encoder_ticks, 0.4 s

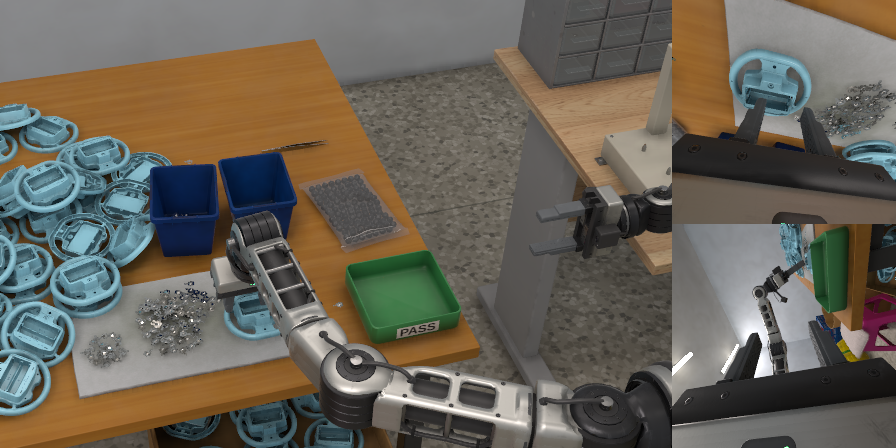R joints 74 31 -85 85 -7 36 -8, 490 73 134, 0 100 0, 0 0 -100, 60. L joints 91 65 -88 59 90 -73 -5, 548 539 51, 34 1 -94, -2 100 1, 45. Torso joints 217. Camera -650 806 1304, 71 -24 -66, -30 -95 3
2895,2397,1078,3018,1969,2453,1960,60,3081,2787,1051,2714,3073,1218,1987,45,217

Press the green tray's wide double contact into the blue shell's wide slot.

2895,2397,1078,3018,1969,2453,1960,60,3112,2679,1018,2650,3014,1092,2035,69,217
